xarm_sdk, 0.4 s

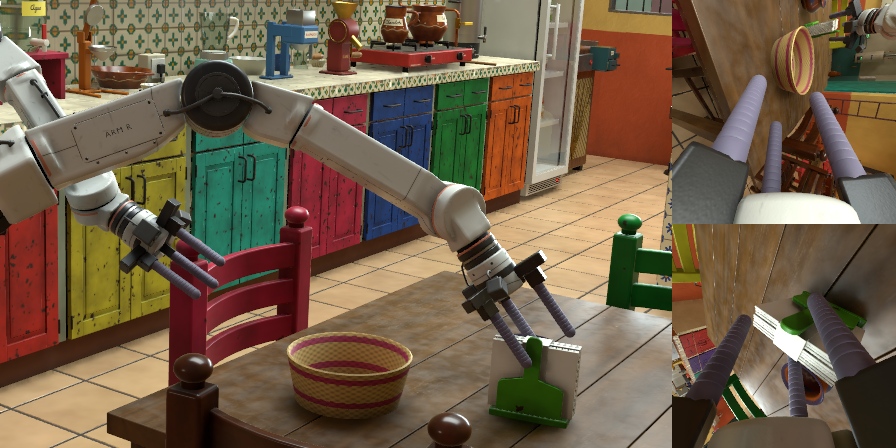R 569 -922 899, 14 -63 -77, -93 18 -32, 76. L 425 -388 927, 21 -86 -47, 11 -45 88, 59. Camera -951 -1524 1448, 82 53 -23, 55 -83 5
right.set_servo_cartesian([568.7, -921.7, 899.2, -157.4, -33.8, -114.2])
right.set_gripper_position(556)
left.set_servo_cartesian([424.9, -387.8, 927.2, 117.9, -0.1, 13.7])
left.set_gripper_position(436)

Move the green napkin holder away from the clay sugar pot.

right.set_servo_cartesian([568.7, -922.2, 899.1, -157.6, -33.8, -114.1])
right.set_gripper_position(341)
left.set_servo_cartesian([425.0, -388.2, 927.0, 117.9, -0.1, 13.7])
